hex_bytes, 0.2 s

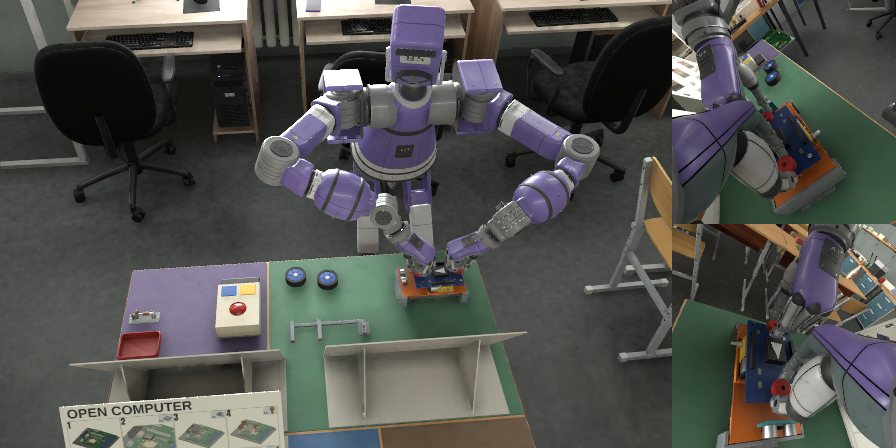R 209 1283 1119, -1 100 0, 92 1 -39, 7, tips 15 32 123, 17 63 125, 6 43 64, -10 42 57. L 314 1282 1129, 0 100 0, 100 0 1, 8, tips 15 -31 124, 15 -63 125, 7 -44 64, -10 -42 57. Base. Camera 1363, -1 70 71, 100 1 0

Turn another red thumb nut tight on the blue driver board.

806806802800805BBBFFF80080080080080080080080D7ED80080C7F98008008007FE7F8BC4FFF800800800800800800800800800800800800800800800
